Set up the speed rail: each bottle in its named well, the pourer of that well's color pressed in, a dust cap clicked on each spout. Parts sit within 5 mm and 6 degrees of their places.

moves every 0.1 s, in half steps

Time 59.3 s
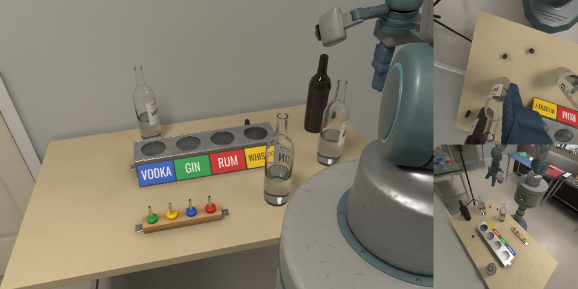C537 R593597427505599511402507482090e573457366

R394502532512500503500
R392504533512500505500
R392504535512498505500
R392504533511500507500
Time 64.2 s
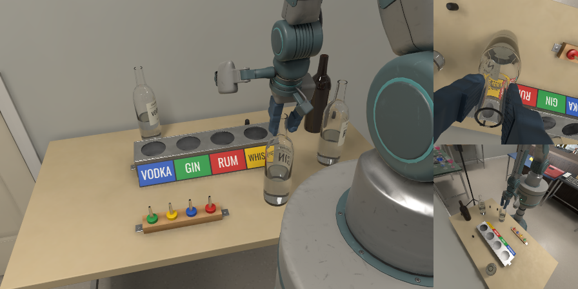C537 R535622425494597525401498486028e544468384

hold
R498478498
R496458502
R481448514502496500500
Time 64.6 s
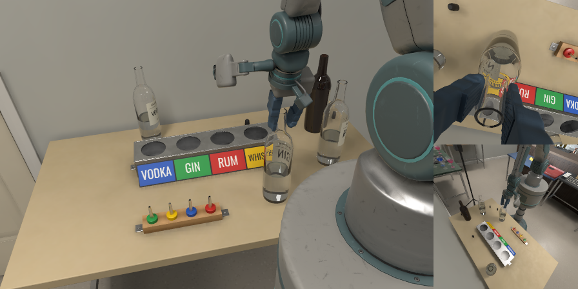C537 R534618425494597523401497486028e545466381

R463446528504492500500
R441452546504488500500
R428458557504486500500
R422462561504486500500
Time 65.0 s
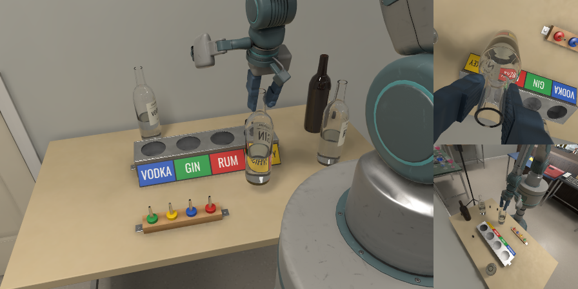C537 R520609436492597523403497477028e541463376

R420462560504486500500
R420464560504488500500
R420466560504488502500
R419470562504488502500
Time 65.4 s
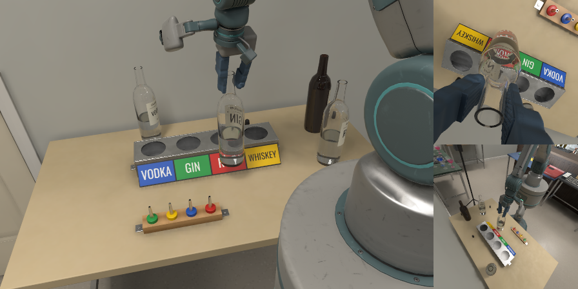C537 R502603449489597522405497468028e535466378

R419472562504490500500
R421478563504490500500
R417482562504490502500
R419490562504492502500
